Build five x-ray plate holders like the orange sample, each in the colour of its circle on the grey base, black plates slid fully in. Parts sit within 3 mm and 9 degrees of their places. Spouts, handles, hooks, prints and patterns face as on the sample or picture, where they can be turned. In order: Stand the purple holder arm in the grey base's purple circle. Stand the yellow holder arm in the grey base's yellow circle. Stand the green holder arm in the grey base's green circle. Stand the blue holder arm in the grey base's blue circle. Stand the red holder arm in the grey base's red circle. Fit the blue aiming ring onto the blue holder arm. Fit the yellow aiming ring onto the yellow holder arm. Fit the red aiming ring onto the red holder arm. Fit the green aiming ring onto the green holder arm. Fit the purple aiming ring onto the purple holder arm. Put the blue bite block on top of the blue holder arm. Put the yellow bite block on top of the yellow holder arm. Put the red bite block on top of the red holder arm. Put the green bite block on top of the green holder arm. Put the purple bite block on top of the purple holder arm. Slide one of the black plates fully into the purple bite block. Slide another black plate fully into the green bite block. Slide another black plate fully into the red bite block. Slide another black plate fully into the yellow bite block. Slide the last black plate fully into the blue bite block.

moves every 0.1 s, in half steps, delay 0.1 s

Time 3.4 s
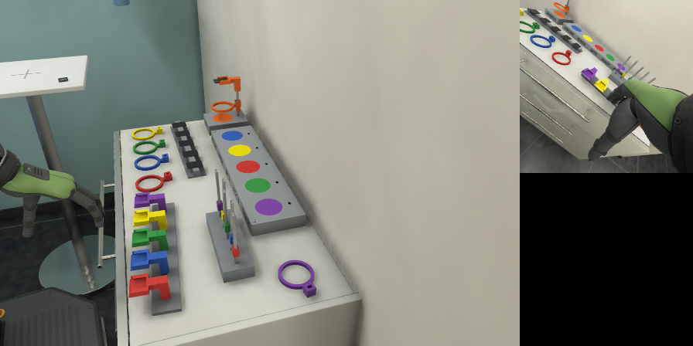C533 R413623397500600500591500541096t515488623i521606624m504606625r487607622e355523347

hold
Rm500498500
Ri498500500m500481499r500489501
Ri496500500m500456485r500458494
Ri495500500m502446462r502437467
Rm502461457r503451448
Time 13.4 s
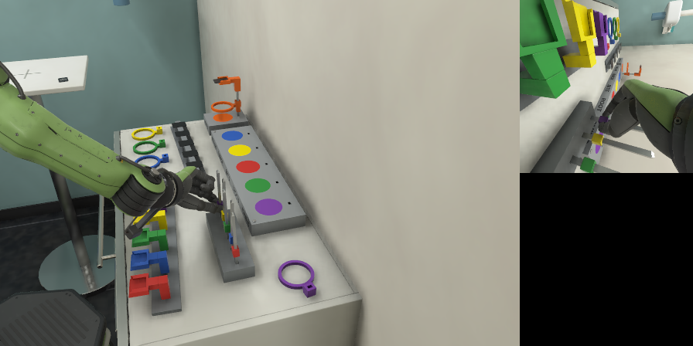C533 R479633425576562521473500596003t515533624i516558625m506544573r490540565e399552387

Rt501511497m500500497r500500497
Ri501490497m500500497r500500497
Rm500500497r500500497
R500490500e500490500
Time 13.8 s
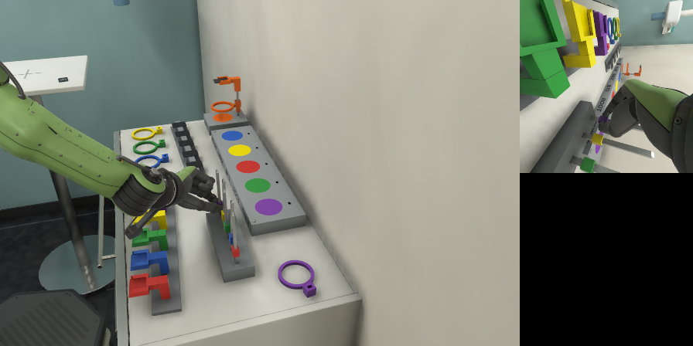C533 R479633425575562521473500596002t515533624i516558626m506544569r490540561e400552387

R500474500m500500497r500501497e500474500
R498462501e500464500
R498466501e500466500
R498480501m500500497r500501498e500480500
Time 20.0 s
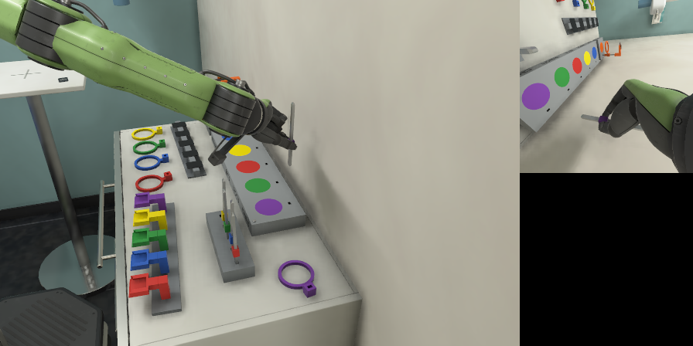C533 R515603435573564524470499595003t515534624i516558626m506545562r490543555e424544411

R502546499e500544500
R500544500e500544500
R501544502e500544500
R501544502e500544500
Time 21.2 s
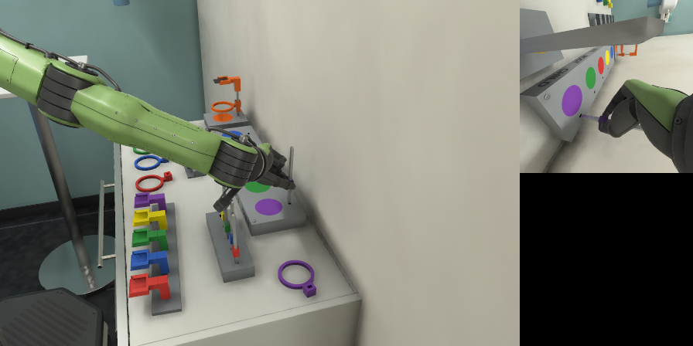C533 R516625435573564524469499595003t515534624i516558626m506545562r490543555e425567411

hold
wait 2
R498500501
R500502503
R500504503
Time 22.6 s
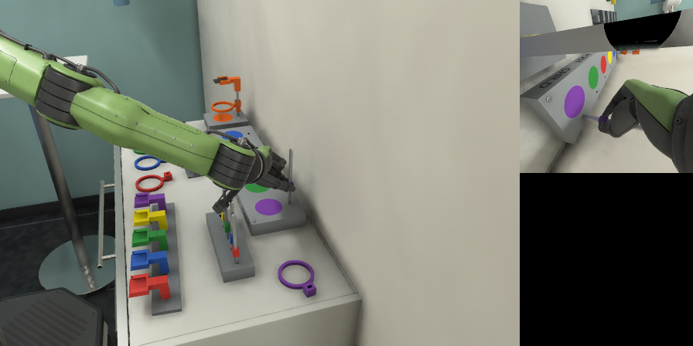C533 R516628436574563523471500596003t515534624i516558626m506545562r490543555e424568411

hold
hold
hold
hold
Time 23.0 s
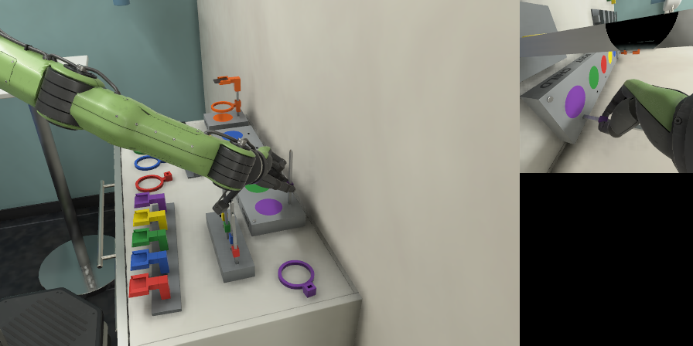C533 R516628436574563523471500596003t515533624i516558626m506545562r490543555e424568411

R500500500
R500508500e500510500
R498522501e500524500
R500530500e500530500
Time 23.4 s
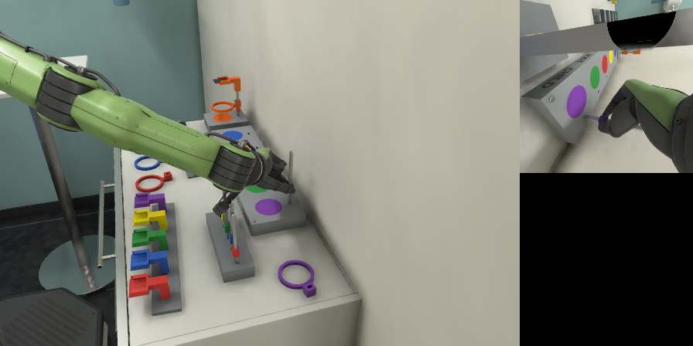C533 R516629436574563522471500596003t515533624i516558626m506545562r490543555e424569411

R500524500e500526500
R500510500
hold
hold
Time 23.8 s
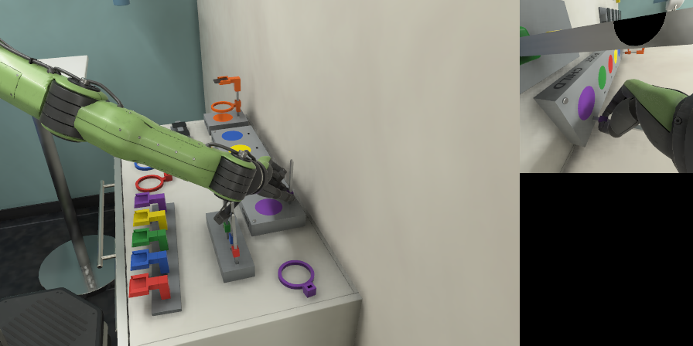C533 R516633435574563522471500596003t515534624i516558626m506545562r490543555e424573411

hold
hold
Rt501507498i501493498
Rt500502499i500498499
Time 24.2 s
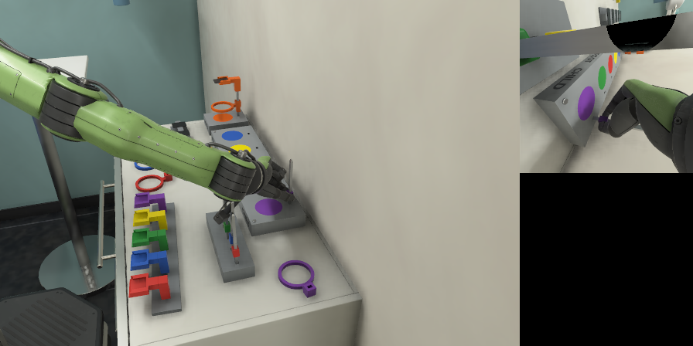C533 R516633436574563522471500596003t515533624i516558626m506545562r490543555e424573411

R497498500t500499500i500501500
R497496500501498502500t500498500i500502500
R493492497501496504500t500497500i499503500
R485488493500492507500t500496500i499505500m500500501r500500501
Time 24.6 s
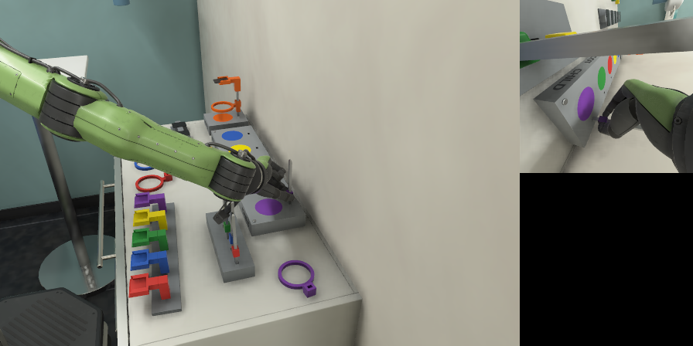C533 R516633435574564523470499595006t515531624i516560626m506545562r490543555e424573411

R476480490498486511500i499505500m500500502r500498505
R468470488500482517500t500499500m500499507r500497506
R461460486503482522500m500499504r500498507
R457454484505484525500m500499507r500500505
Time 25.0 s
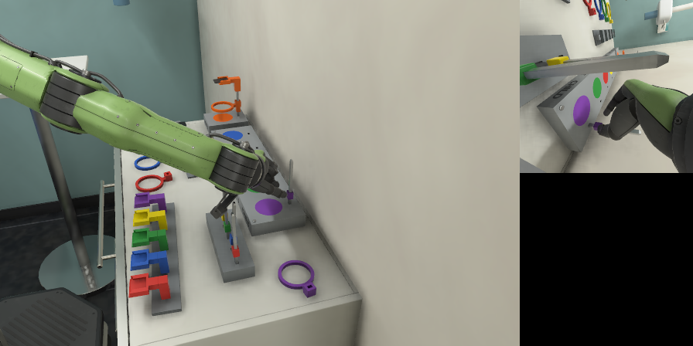C533 R510628433564571531461496592011t515528624i515565626m507544567r490540561e425570411

R453448484505486528500r500500504
R450444484506486533500m500500505
R449442482504490534500
R450440484504492534500
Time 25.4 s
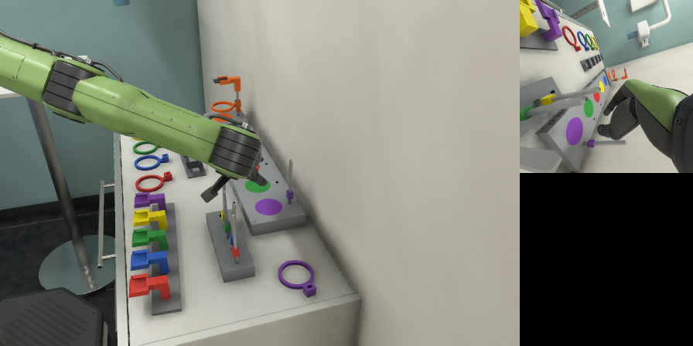C533 R499617430543581539454483587011t515528624i515565626m507543573r490540565e427566413

R448440485502492535500
R448442485502492535500
R455452488501494529500m500500501
R466462490500494522500
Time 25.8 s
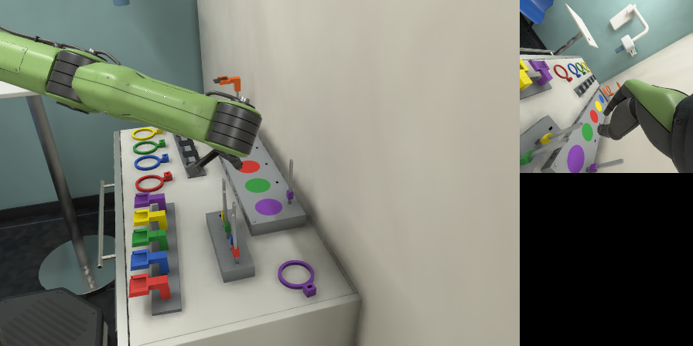C533 R487605426520588542455470584011t515528624i515565626m507544574r490540566e428563415

R481480497499496513500
R493494500
hold
hold
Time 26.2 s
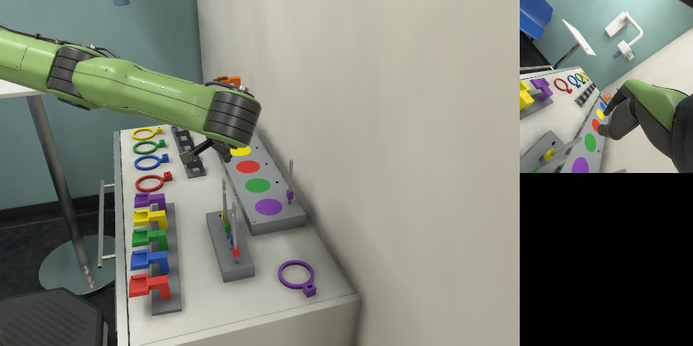C533 R483601425512590542456467583011t515528624i515565626m507544574r490540566e429562416

hold
R500494500
R500482500e500484500
R500468500e500468500
R498456501e500458500
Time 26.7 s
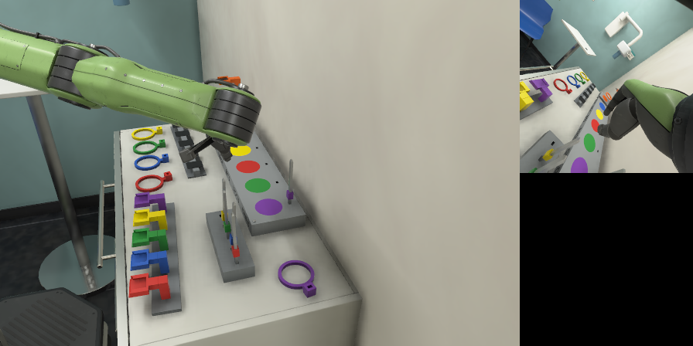C533 R484599425512590542456467583011t515528624i515565626m507544574r490540566e429560416

R498448501e501456502
R500452500e501458502
R500462500e500462500
R500464500e499462498
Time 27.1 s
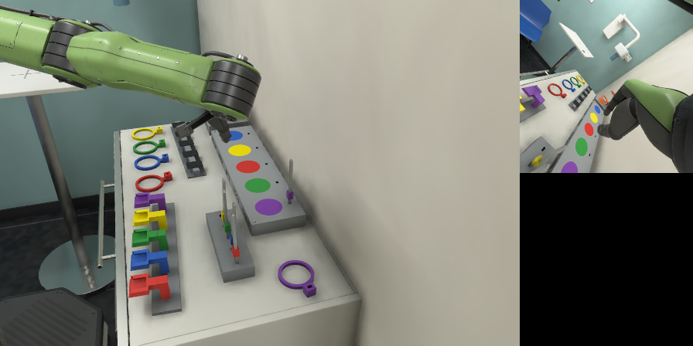C533 R484589425512590542456467583011t515528624i515565626m507544574r490540566e429551417

R500460500e499460498
R498458501e500460500
R498460501e500462500
R500464500e499462498
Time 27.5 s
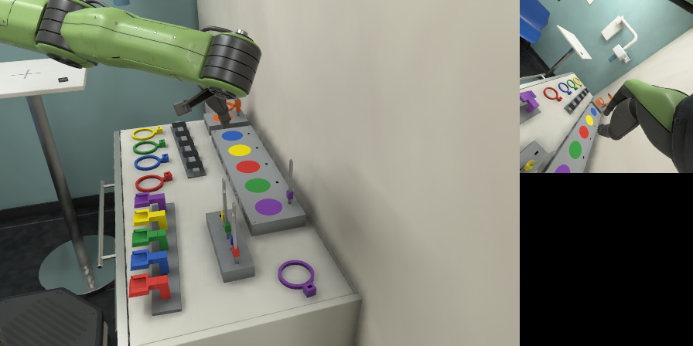C533 R484580425512590542456467583011t515528624i515565626m507544574r490540566e429542416

R500462500e499460498
R500460500e500460500
R498460501e500462500
R498460501e500462500
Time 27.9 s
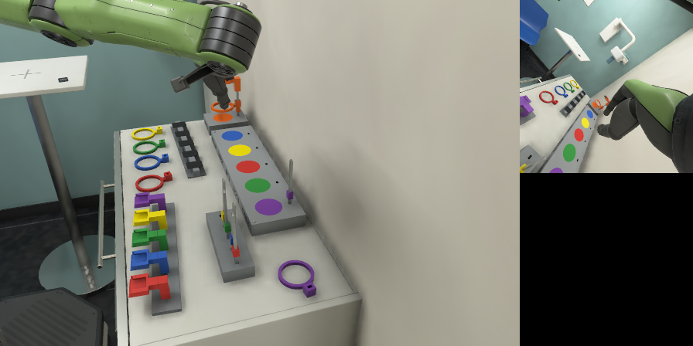C533 R484571425512590542456467583011t515528624i515565626m507544574r490540566e429532416

R500464500e499462498
R500472500e498464497
R500486500e498478497
hold
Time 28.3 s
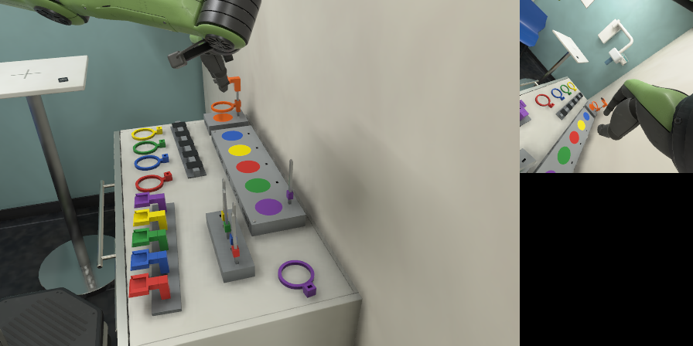C533 R484564425512590542456467583011t515528624i515565626m507544574r490540566e429526416

R500500500
hold
hold
hold
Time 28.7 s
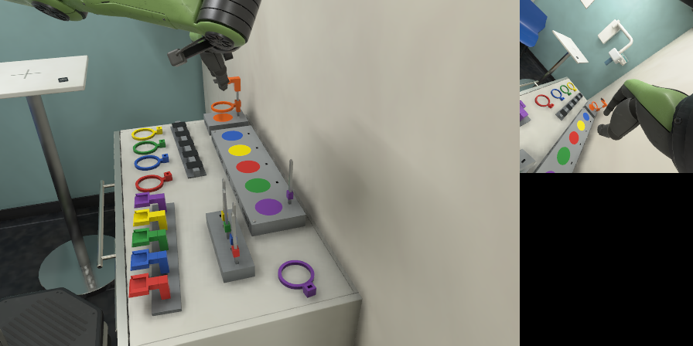C533 R484564425512590542456467583011t515528624i515565626m507544574r490540566e429525416

B500500494
B500500479
R499500498 B500500460
R498500494 B500500449
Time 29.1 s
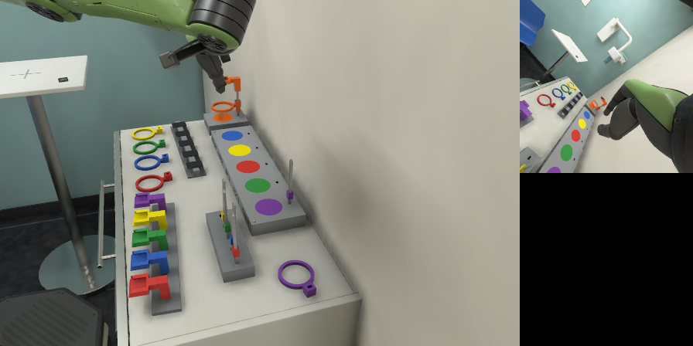C533 R482564419514590542459467585011t515528624i515565626m507544574r490540566e428525413

R497498492502502499500 B500500449
R498498497 B500500461
R500498503500500500500 B500500479
R501498509
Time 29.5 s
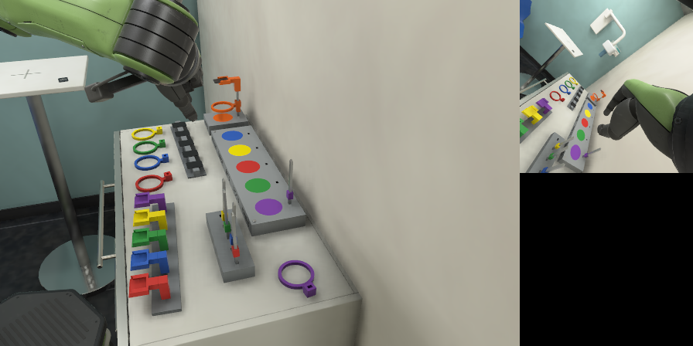C533 R474564394520589540471466590011t515528624i515565626m507544574r490540566e420525396

R502500510
hold
hold
hold
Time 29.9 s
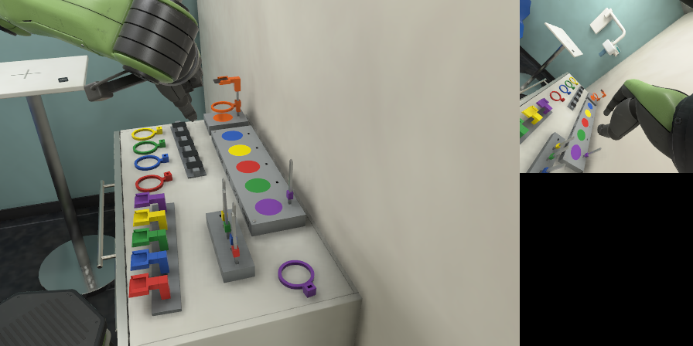C533 R475564395519590540471466590011t515528624i515565626m507544574r490540566e419525395

R499522506502496496500
R500548517501492492500
R500572524504488488500
R499586527505488482500
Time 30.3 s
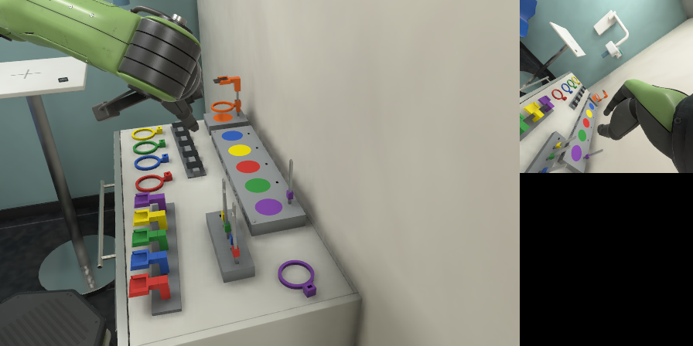C533 R475571397521588542466466588011t515528624i515565626m507544574r490540566e419526394

R497596527502490479500
R496596529501492477500
R496596529501494473500
R496596529499498471500
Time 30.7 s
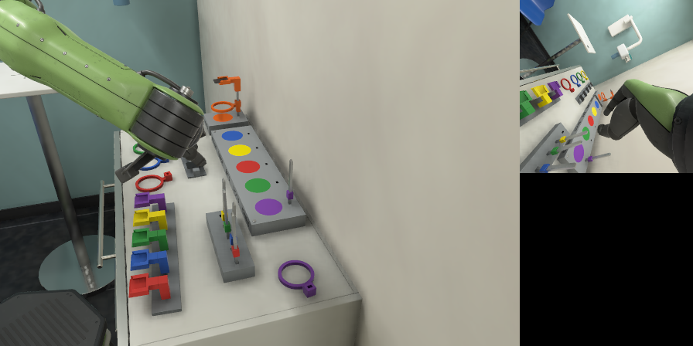C533 R475592404532583546454471584011t515528624i515565626m507544574r490540566e415532391

R496598529497500471500
R497596531496504469500
R497592531494508470500
R499584530495510472500
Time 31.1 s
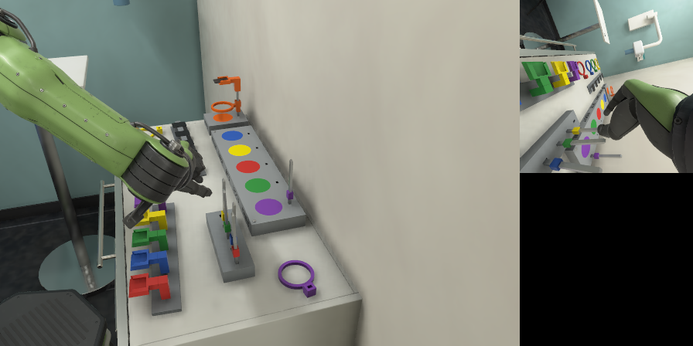C533 R475613410550575544450483585011t515528624i515565626m507544574r490540566e410539387

R505568525496516476500
R514550520497518482500
R519530513499516488500
R520516508499514491500
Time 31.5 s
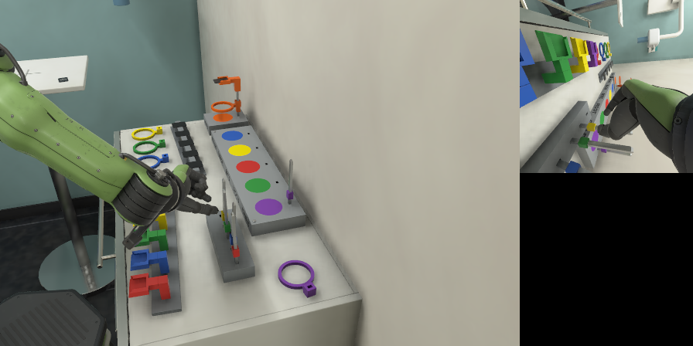C533 R477626415566566535458493591011t515528624i515565626m507544574r490540566e404547385

R513506505
hold
hold
hold
hold
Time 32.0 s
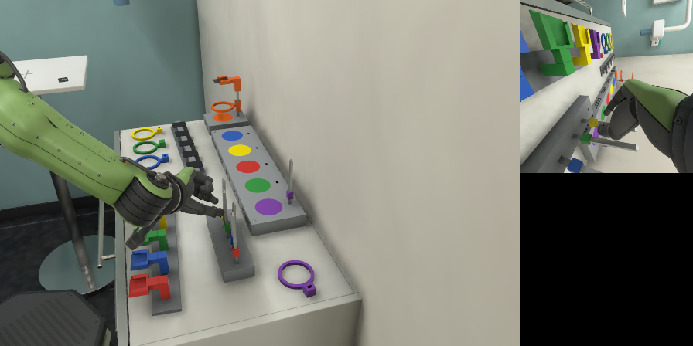C533 R479627416569565532462495592011t515528624i515565626m507544574r490540566e403550385

R501506502499504498500
R505512504498506497500
R509518506497510495500
R512522506495512493500t500504500i501494499
R511522505495512493500i501493499
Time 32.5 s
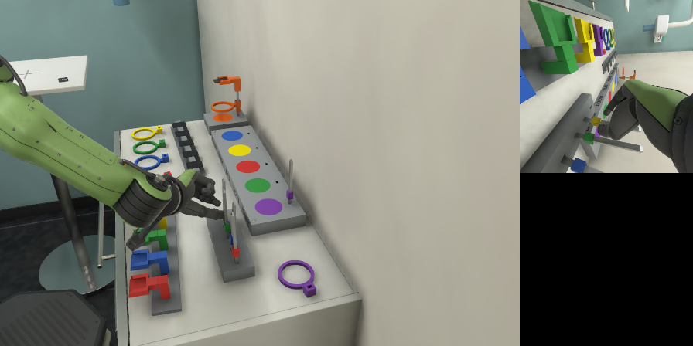C533 R481630417573563527467497595011t515529624i515565626m507544574r490540566e402552385

R508516504497510495500t500504500i501494500
R504508502t500504500i500496500
Rt500499500i499500500
Rt501504499i501496498m500500499
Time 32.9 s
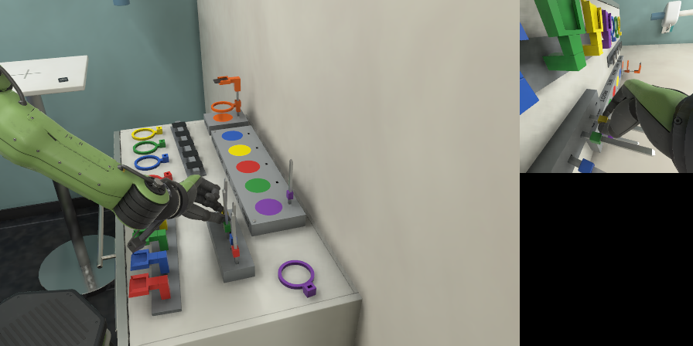C533 R483633417576562521473500596004t515532625i516559626m507544574r490540566e401554386

Rt501508497i501492497m500500497r500500497
Rt501510497i501491497
Rm500500497r500500497
Rm500500497r500500497
